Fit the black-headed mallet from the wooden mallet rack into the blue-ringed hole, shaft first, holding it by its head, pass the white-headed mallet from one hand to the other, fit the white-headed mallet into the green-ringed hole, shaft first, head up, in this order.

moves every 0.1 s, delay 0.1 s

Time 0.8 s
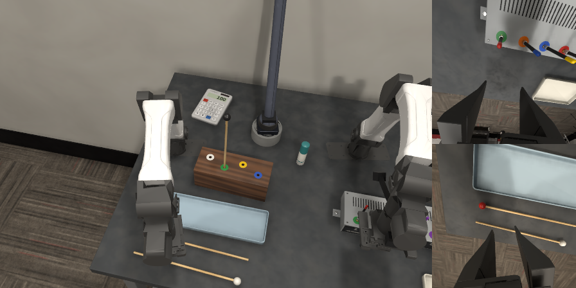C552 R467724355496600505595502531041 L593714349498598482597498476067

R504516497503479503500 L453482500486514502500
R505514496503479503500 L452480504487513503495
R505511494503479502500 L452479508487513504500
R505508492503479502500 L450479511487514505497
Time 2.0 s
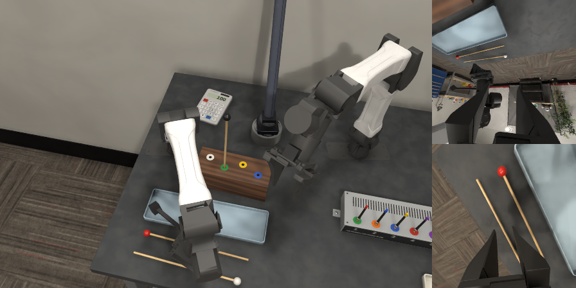C552 R475730343482598506539502592033 L536689368454573449571495429054

R507502490503484502500 L461471541491513511500
R505502493502488502500 L465471544492513512500
R503502496501493501500 L470470548493513512500
L473468550493513513495
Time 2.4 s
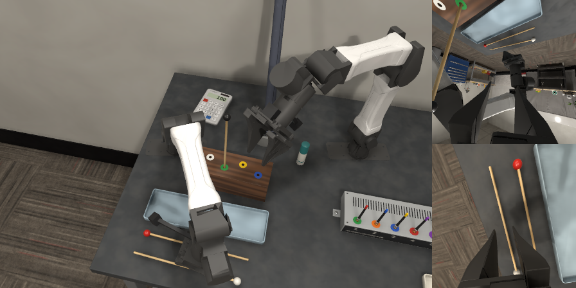C552 R477731340480598505523500597033 L521678385434558452557497418049

L477467551494512513500
R501501500500499501500 L481470549495512513500
R501501499 L487476540497510510500
L492484528498507507500
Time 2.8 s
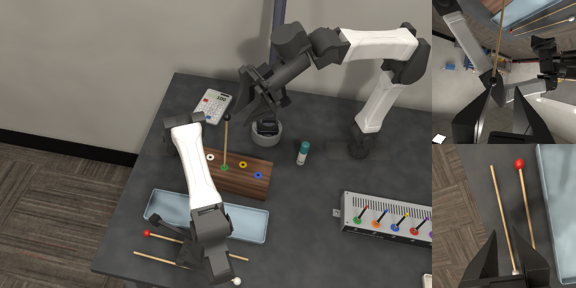C552 R477731340479598505522500598033 L513666404418543462543500410044

L496491516499503504500
L499495506499501502500
hold
hold
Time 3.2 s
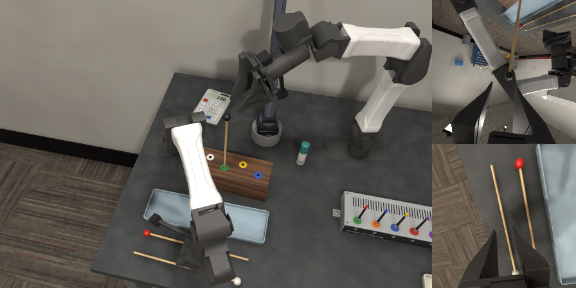C552 R477731340479598505522500598033 L512664408416541464540500408044

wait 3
R499506500 L498502498500499501500
R499512500 L495506494501498500500
R499519501 L490512490501498499500
R498522501 L486517486502497498500
R499521502 L484516488
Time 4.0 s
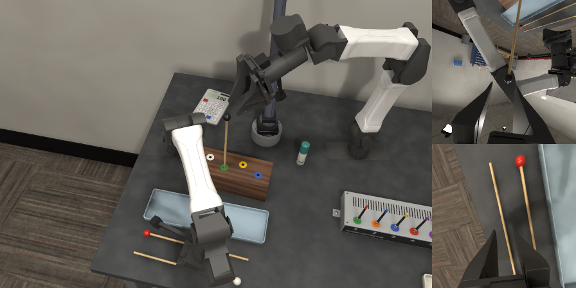C552 R476736340479598505522500598033 L509667405417541462542501409044

R499518501501499500500 L485512492
R498514500 L487506494
R500511500 L491502496
R500507501 L495500497
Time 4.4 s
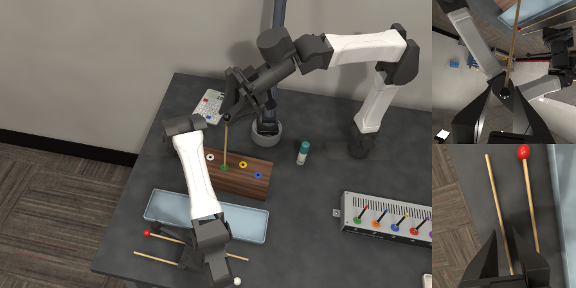C552 R476742340479598505521500598033 L504672402418543462543502410044

hold
L498499499
R499503501500500500467 L498499499500500500460
L498499498500500500460
